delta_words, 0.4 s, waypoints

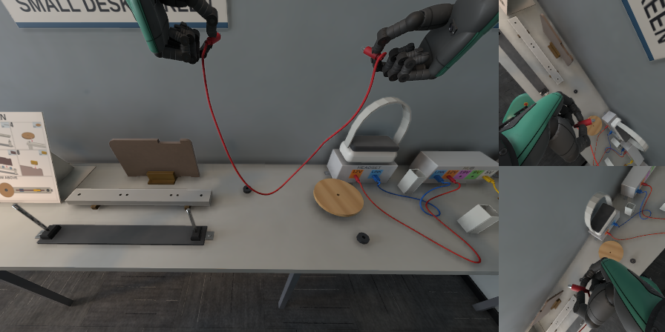R 207 73 365, -86 39 34, 50 77 40, 1, tips 18 34 106, 18 57 108, 7 44 67, -10 42 60, -22 40 54. L -55 51 365, 87 42 26, 49 -81 -31, 0, tips 18 -35 106, 18 -56 108, 7 -44 67, -10 -41 59, -21 -40 54. Base. Head 0 35. Camera 521, 0 66 75, 100 0 0

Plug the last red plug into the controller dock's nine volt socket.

R right 9 up 33 away 5 tipnear 2 cw 7 tipleft 4 close 1t500503499i500497499m500500500r500500499l500500500 L left 1 up 14 away 3 tipaway 1 tipright 1 open 1t500497499i500504498m500500500r500500500l500500500 B500500500
